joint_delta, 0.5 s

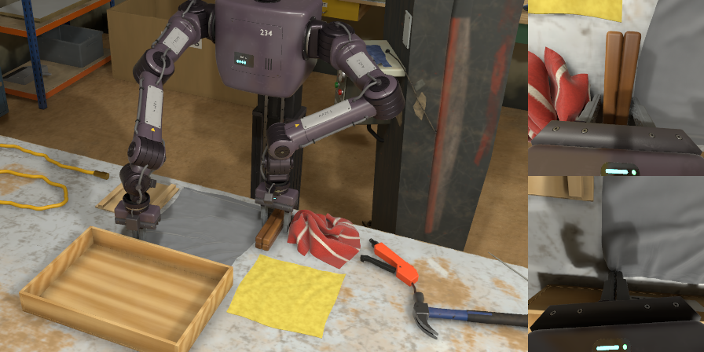R joints 83 -1 -129 32 -60 28 123, 632 -122 17, 0 0 -100, -17 99 0, 2. L joints 83 44 -113 108 -65 -14 -28, 402 181 17, 1 1 -100, 0 -100 -1, 54. Torso joints 759. Base. Camera 1833 669 1114, -80 -29 -53, -37 93 3

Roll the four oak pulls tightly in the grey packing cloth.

R500500500500500500500502 L500500500500500501499485 B500500500
